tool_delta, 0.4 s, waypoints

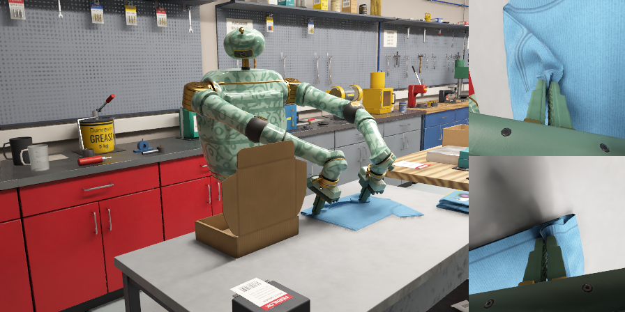R 284 501 1475, -24 92 29, -60 -38 71, 4. L 494 495 1599, -17 86 49, 28 52 -81, 6. Base. Camera 525, -1 19 98, 100 4 0

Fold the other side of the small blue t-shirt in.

R500488495509500500524 L499507496494500500522
